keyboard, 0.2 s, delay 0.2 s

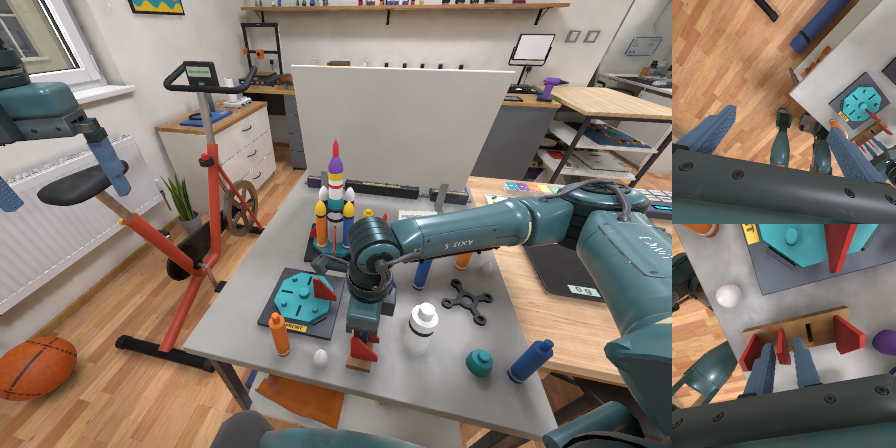R 50 443 252, 0 100 0, 23 0 97, 22. L -346 170 284, 0 100 0, 95 0 30, 110. Base. Camera 494, 0 62 79, 100 0 0

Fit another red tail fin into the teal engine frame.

R> x22
